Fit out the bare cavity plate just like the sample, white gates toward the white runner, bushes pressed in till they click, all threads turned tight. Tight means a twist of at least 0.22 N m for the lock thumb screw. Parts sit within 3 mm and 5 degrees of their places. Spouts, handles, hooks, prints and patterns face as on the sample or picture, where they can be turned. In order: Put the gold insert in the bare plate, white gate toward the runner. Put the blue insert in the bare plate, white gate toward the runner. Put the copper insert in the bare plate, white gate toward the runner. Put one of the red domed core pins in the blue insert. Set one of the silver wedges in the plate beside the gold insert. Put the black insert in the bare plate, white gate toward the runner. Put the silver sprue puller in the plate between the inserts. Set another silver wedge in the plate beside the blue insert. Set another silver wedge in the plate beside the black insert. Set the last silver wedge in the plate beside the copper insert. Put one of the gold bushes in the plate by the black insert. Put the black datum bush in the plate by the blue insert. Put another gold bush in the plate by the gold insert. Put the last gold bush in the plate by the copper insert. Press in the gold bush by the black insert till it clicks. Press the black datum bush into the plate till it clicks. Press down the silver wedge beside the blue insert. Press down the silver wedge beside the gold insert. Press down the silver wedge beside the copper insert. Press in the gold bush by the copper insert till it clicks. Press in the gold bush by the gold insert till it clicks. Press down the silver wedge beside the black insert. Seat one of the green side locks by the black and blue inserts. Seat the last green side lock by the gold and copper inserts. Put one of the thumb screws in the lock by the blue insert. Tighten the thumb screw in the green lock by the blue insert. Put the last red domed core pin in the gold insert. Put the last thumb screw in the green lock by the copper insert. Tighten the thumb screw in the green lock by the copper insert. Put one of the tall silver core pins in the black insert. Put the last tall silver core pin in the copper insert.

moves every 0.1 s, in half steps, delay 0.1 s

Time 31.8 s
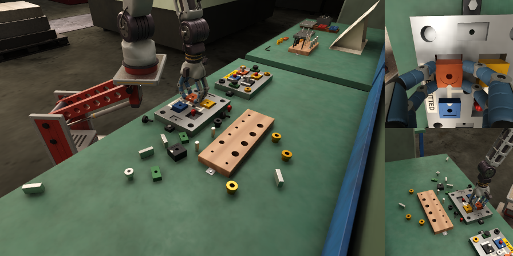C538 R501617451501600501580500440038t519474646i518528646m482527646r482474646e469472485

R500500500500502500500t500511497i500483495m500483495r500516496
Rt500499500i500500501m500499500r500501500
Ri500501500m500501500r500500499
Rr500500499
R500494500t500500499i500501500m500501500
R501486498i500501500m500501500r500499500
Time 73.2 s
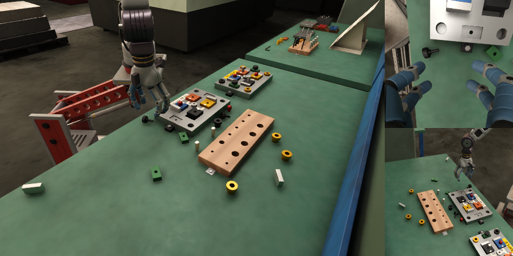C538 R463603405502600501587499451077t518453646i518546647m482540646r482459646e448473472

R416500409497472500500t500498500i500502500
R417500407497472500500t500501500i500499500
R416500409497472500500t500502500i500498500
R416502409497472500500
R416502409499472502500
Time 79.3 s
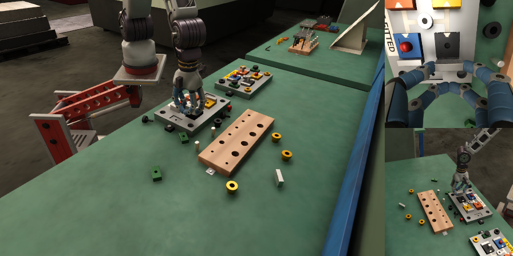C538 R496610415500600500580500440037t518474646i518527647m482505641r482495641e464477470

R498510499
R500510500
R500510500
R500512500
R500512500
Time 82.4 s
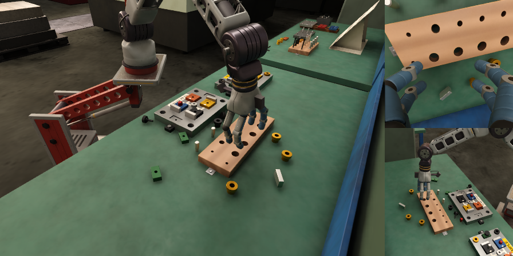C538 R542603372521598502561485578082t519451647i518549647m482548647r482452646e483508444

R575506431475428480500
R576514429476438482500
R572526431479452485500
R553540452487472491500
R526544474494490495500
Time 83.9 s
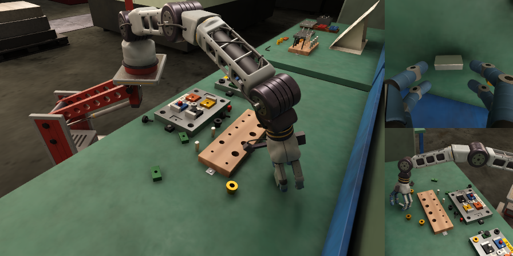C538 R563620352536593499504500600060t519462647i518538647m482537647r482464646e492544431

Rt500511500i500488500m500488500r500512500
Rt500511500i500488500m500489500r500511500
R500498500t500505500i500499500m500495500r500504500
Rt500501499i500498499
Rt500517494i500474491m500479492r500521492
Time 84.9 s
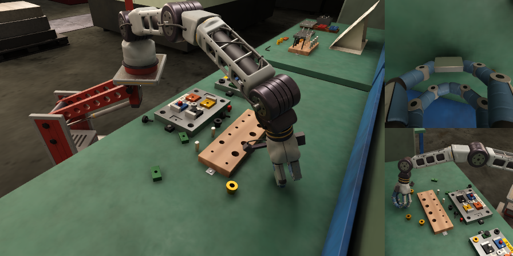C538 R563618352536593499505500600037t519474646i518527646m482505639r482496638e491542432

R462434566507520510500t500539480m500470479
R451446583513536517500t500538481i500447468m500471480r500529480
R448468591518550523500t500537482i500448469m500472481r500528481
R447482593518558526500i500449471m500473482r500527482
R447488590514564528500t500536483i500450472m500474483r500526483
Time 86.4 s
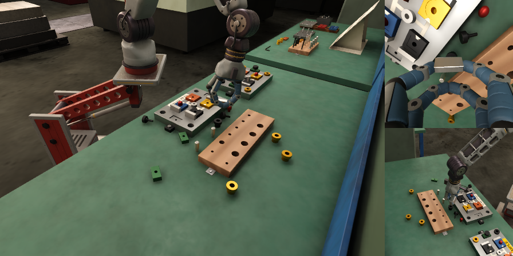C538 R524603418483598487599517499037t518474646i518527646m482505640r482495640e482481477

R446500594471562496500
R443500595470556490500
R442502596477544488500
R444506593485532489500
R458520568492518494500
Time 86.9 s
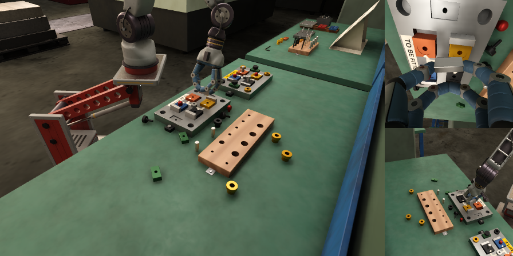C538 R507603446479594472583502444037t518474646i518527646m482505640r482495640e471470497

R476530540
R491522516
R498508503t501533485i500453475m500476485
hold
hold
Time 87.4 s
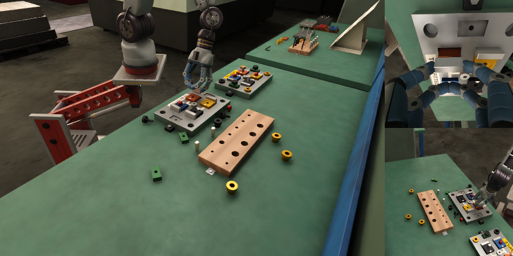C538 R502608453478593471580500440037t519474646i518527646m482505640r482495640e472470498

hold
R503502502
R508504503
R508506503
hold
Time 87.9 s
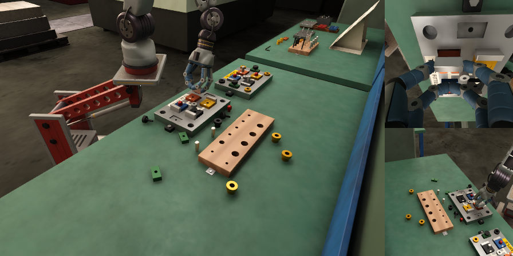C538 R503609454479593471580500440037t519474646i518527646m482505640r482495640e474470498

R500502500
R500506500
R500510500
R500512500
R500510500
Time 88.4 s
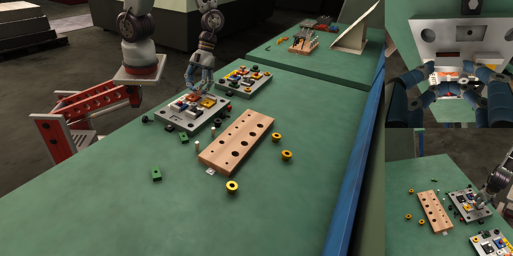C538 R504611454479593471580500440037t519474646i518527646m482505640r482495640e475471496

R500510500
R500510500
R500512500
R500510500
R500506500
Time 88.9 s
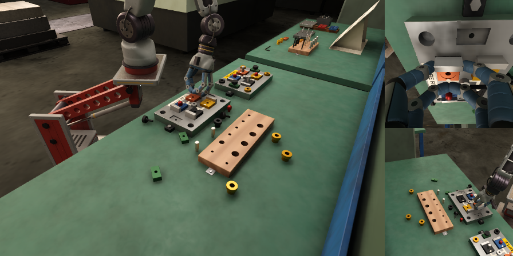C538 R503614454478593471580500440037t519474646i518527646m482505640r482495640e478473495

hold
hold
R500500500
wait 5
Rm500477485r500523485
Rm500478485r500522485
Rt499526490i500462483m500483489r500517489
Rt500509498i500486497m500496497r500504497
R502502501498502499500t501500500i500500501m500503500r500497500
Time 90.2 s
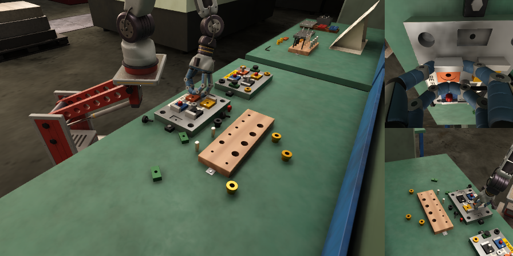C538 R503614454479593471580500440037t519474646i518527646m482505640r482495640e478473495

Rt501500500i500501500m500504500r500496500
Rt500500499
R500496500t500500499i500500499
R500486500t500498500i500502500m500503501r500497501
R502466497t500494500i500506499m500511503r500489503
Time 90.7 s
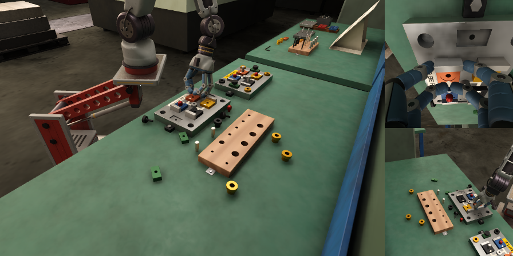C538 R504614454479593471580499440043t519471646i518529647m482509640r482491640e477472496

R510452490502498501500t499489500i500509499m500520505r500479505
R539450464505492504500t499488501i500511500m500525505r500475505
R569458439508484506500t500490500i500510500m500522503r500478503
R585474424514476505500t500495500i500506500m500514501r500486501
R589490419518468506500t500499500i500501500m500507500r500492501
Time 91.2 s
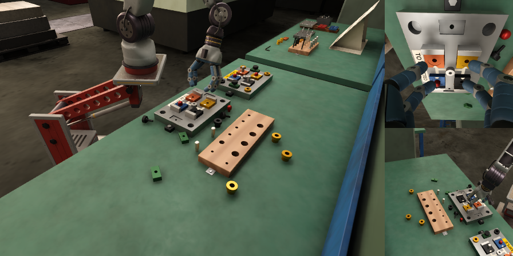C538 R512603447478594472583503445067t518458647i518541647m482534646r482466646e474471496

R591498416519464504500t500501500r500497500
R593500417519462501500t500502500r500499500
R590500417520462497500t500502500
R590502417519462494500
R589500416519462491500
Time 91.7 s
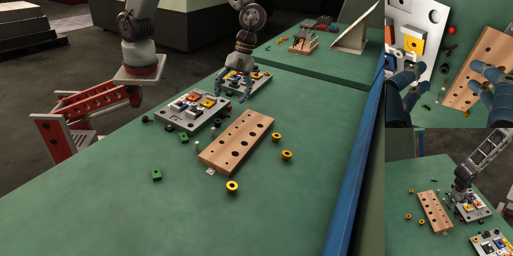C538 R536602425483597483596513475068t518457646i518542647m482541646r482459646e487483481

R590502417517462490500
R590502417517464487500
R590508417515464486500
R587522418511470488500
R579538426507478490500
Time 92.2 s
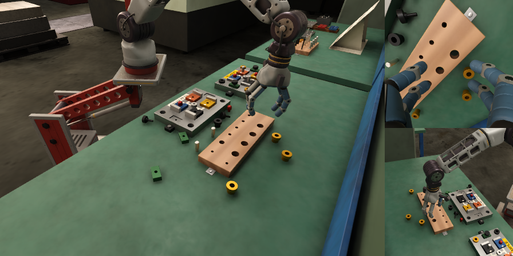C538 R563603401496600497599504514068t518458646i518542647m482541646r482459646e502508460

R553548452505486494500
R524546478
R509528494
R501510498
hold
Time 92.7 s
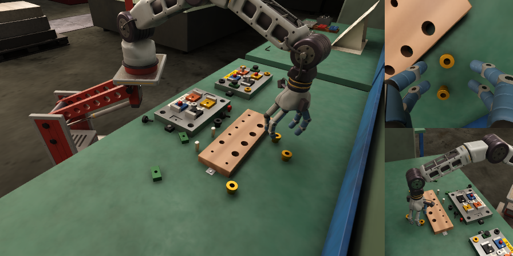C538 R572613392499600500598501522068t518458646i518542647m482541646r482459646e507522454

hold
R498522496t500502500i500498500m500498500r500502500
R496544495t500505500i500495500m500495500r500505500
R496544495t500508500i500491500m500491500r500509500
R497524498t500510500i500489500m500489500r500511500
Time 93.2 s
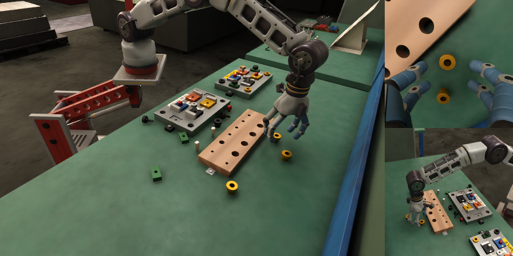C538 R572619391499600500598500522062t518461646i518539647m482538646r482462646e507525452

R498510499t500511500i500489500m500488500r500512500
R500502500t500511500i500489500m500488500r500512500
Rt500511500i500488500m500489500r500512500
Rt500511500i500488500m500489500r500511500
Rt500504499i500494499m500495499r500505499
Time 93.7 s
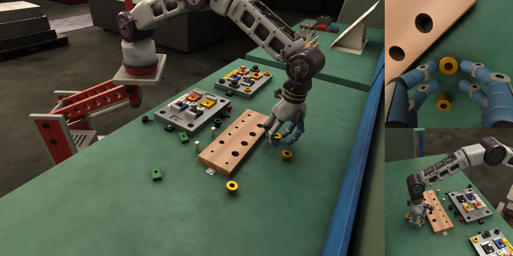C538 R572621391500600500598500522028t518478647i518522647m482521646r482479646e507525452

Rt500516493i500476489m500477490r500522490
Rt500531483i500457473m500461475r500539475
Rt500539475i500449461m500456465r500544465
R500496500m500465472r500535472
R494476501t500540475i500448460m500464472r500536472
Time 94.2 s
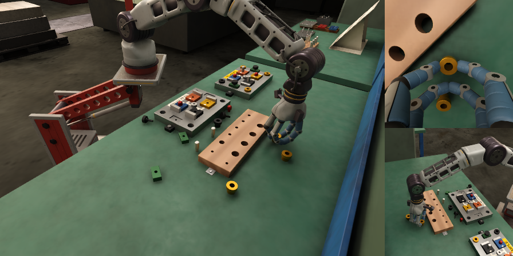C538 R572621391500600500598500522022t518481646i518519646m482505640r482495640e507525452

R483452503500500497500t500539476i500447460
R450440508
R413444514500500500500
R385460518
R376478521
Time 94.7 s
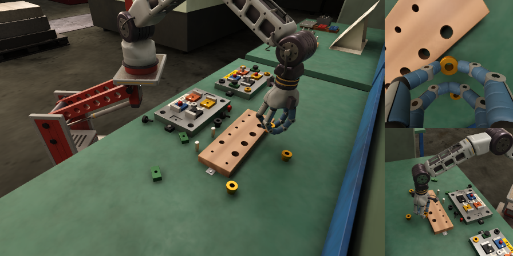C538 R561610393501600499598499522022t518482645i518520646m482504640r482495640e499511455

R371490520
R371496520
R370500522
R370500522
R374502520
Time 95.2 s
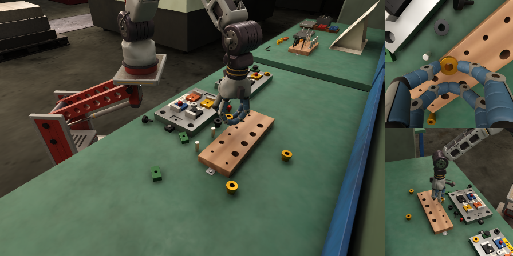C538 R527607398501600499598499522022t518482645i518520646m482504640r482495640e480490461

R385508518502498501500
R418520514
R454530509
R480522503
hold
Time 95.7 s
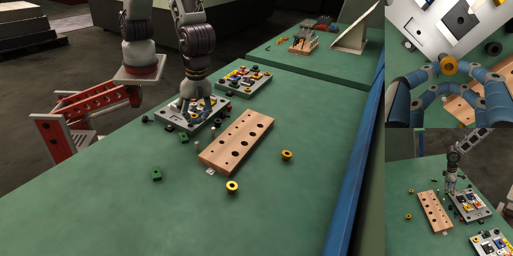C538 R501611402501600500597499523022t518482645i518520646m482504640r482495640e468483462

hold
hold
R500502500
R497506498502502501500
R495508496
R495506496502500501500
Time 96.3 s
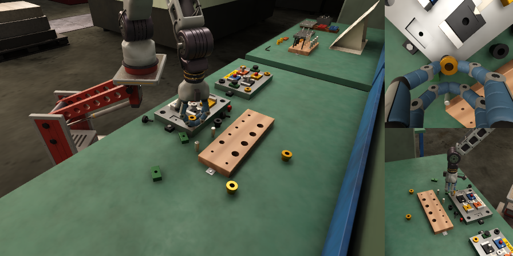C538 R500613402500600500597500522022t518482645i518520646m482504640r482495640e468484462

hold
R498504499
R500508500
R500510500
R500510500
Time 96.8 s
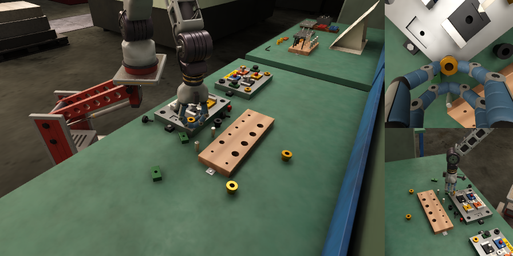C538 R500615402500600501597500522022t518482645i518520646m482504640r482495640e468485460

R500510500
R500512500
R500510500
R500506500
R500502500
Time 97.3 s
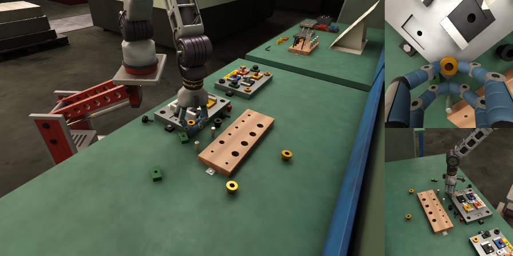C538 R500617402500600501597500522022t518482645i518520646m482504640r482495640e469486459

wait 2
Rt500523489i500466483m500477486r500523486
R500502500500502500500t500502499i500496499m500497499r500503499
Rt500499500i500500501m500499500r500501500
Ri500501500m500500499r500500499
R500496500t500501499i500501500m500500499r500500499
R503488500500498500500t500501499i500501500m500500499r500500499
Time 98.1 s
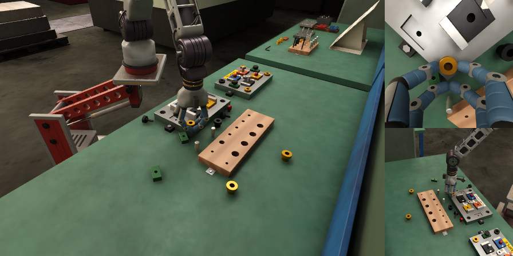C538 R500617402500600501598500522026t518478646i518521646m482507642r482493642e469486459

R510470503500494500500t500497500i500504500m500503500r500497500
R525458510500484500500t500491501i500508500m500515503r500485503
R555462523498458499500t500486501i500511500m500521504r500479504
R582480533498434499500t500487500i500512500m500523504r500477504
R595492540498424499500t500488501i500512501m500520503r500480503
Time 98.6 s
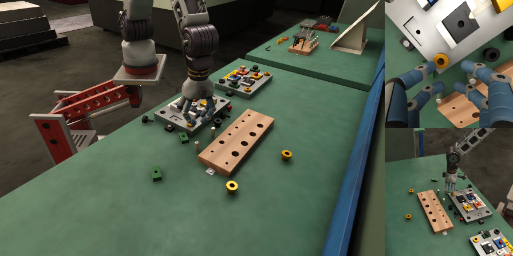C538 R506610404500600501593500537043t518470646i518529646m482519644r482481644e470483463

R591502539500426500500t500491500i500510500m500515501r500485501
R570516529500448500500t500495500i500505500
R544528517500474500500t500499500i500502500m500505500r500495500
R521522508501490498500t500501500
hold
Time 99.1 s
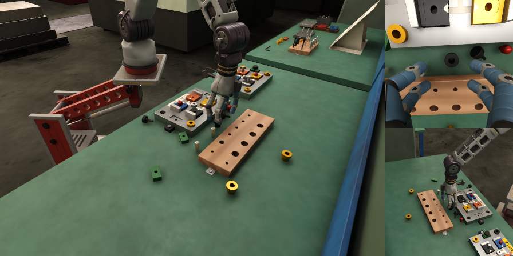C538 R526612412499600500562501579068t518457646i518541647m482540646r482460646e481487467

hold
hold
R500522500t500502500i500498500m500498500r500502500
R500544500t500505500i500495500m500495500r500505500
R500542500t500508500i500492500m500491500r500509500
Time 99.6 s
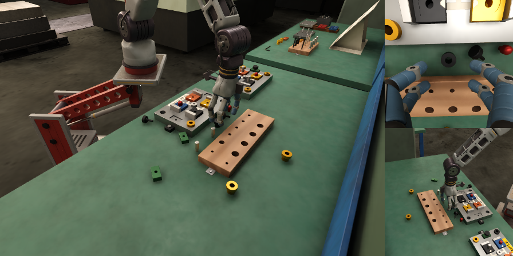C538 R527615413500600500560500580067t518459646i518541647m482541646r482459646e482488466

R500524500t500510500i500489500m500489500r500511500
R500510500t500511500i500488500m500488500r500512500
Rt500511500i500488500m500488500r500512500
Rt500511500i500488500m500488500r500512500
Rt500511500i500489500m500489500r500511500
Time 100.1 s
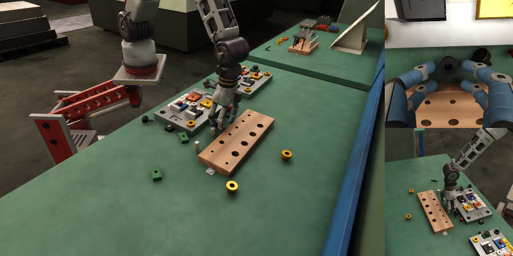C538 R527621413500600500561500580037t518473647i518527647m482526646r482474646e484491463

Rt500504499i500493498m500494499r500506499
Rt500519492i500472487m500475488r500525488
Rt500533481i500454469m500459472r500541472
Rt500540475i500448460m500457465r500543465
R500496500t500538475m500465472r500535472
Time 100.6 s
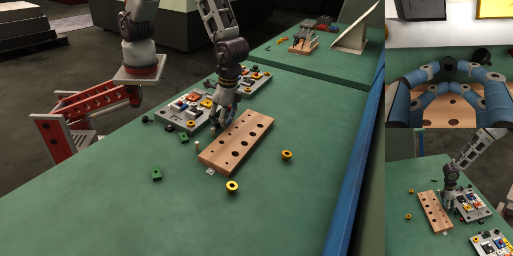C538 R527621413500600500561500580022t518481646i518519646m482505640r482495640e484491463

R497476500t500540475i500447459m500464472r500536472
R490454500497504500500
R464436506497516500500t500539476
R437434511500530500500
R415448515502548501500
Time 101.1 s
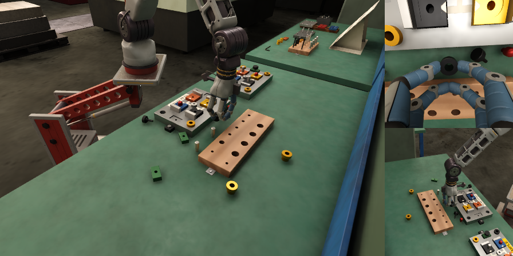C538 R524613413500600499565501576022t519482645i518520646m482504640r482495640e479485467

R404470516502560501500
R398484517500564500500
R397492516500566500500
R397498516502566501500
R398502517502564501500
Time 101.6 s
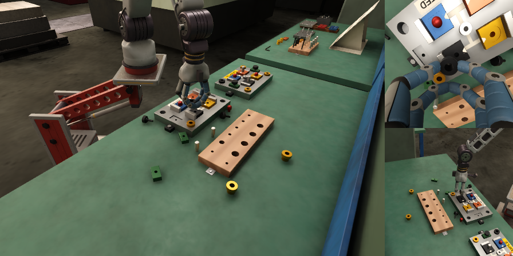C538 R498604418501600499594500533022t519482645i518519646m482504640r482495640e463475475

R398510517502556501500
R404518516499544502500
R433532510499526502500
R466536505
R489526502
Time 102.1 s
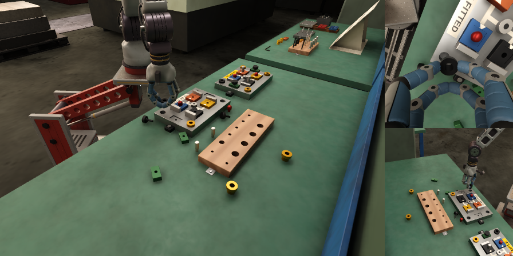C538 R473610422501600499599499487022t519482645i518519646m482504640r482495640e453472475

R496508502
hold
hold
R503500500
R503504500
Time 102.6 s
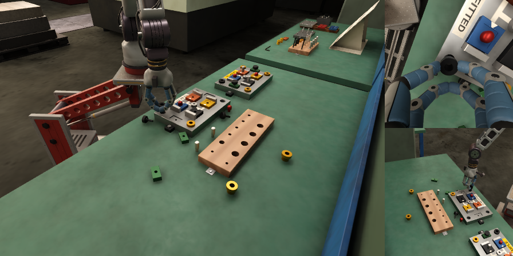C538 R472612422500600499599500488022t519482645i518519646m482504640r482495640e453473474

R503508500
R500510500502502501500
R500512500
R500512500500500500500
R500512500
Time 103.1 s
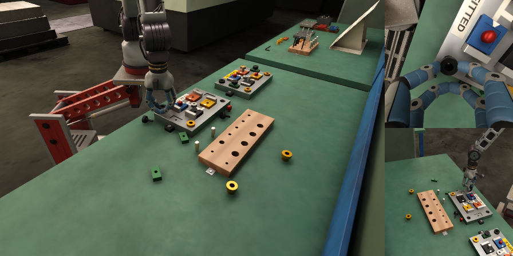C538 R472614422500600500599500487022t519481645i518519646m482504640r482495640e454474472

R500514500
R500512500
R500508500
hold
hold
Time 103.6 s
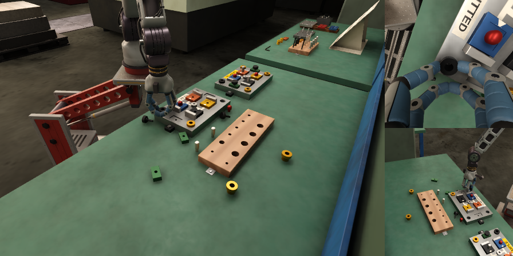C538 R472617422500600500599500487022t519482645i518519646m482504640r482495640e454475470

hold
Rt500524489i500465482m500478486r500522486
R500500500500502500500t500502499i500496499m500497499r500503499
Rt500499500i500500501m500500501r500500501
Ri500501500m500500499r500500499
R502494501t500501500m500500499r500500499
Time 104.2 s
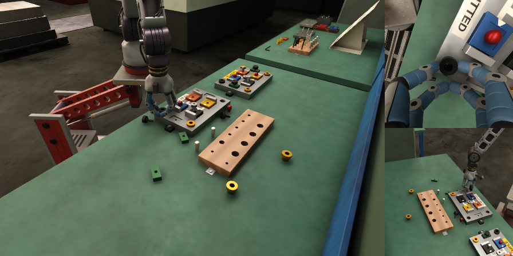C538 R472617422500600500599500486026t519479646i518521647m482506642r482493642e454475470

R502486501500498500500t500500499m500500499r500500499
R505470496t500497499i500503499m500503500r500497500
R516454492500496500500t500491500i500508499m500515503r500485503
R548450478501488498500t500488501i500511500m500521504r500479504
R580458462501478498500t500487501i500512500m500523504r500477504
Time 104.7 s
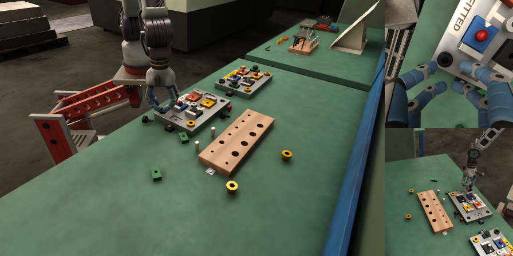C538 R477608420500600500600500491042t519471646i518528646m482519644r482481644e454472475

R600474452503466500500t500488501i500512501m500520503r500481503
R605488451503456500500t500490501i500510501m500515502r500485502
R607498452502448497500t500495500
R604500452501446496500t500499500i500503500r500495500
R603500451501446496500m500502500
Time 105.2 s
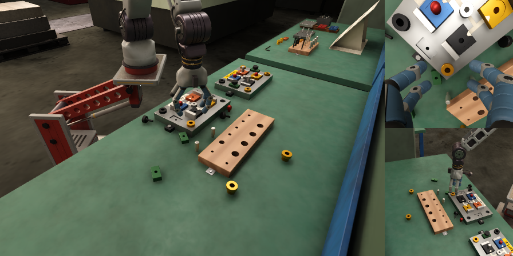C538 R504604407501600502595499532067t519458647i518541647m482540647r482460647e467480467

R603500451500446493500
R604500452499446492500
R604500452499448492500
R604502452497448490500
R601502453495448489500
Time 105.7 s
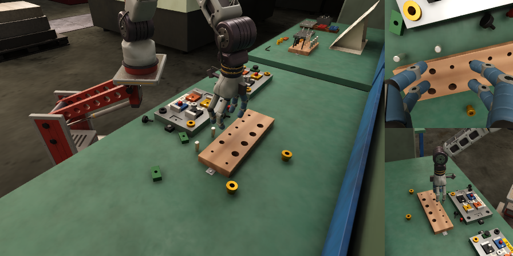C538 R533604394505600503567494574067t519458647i518542647m482541647r482459647e482494458

R601500453493446490500
R603500451491448489500
R604502452489450487500
R603504451488454486500
R603510451489464487500
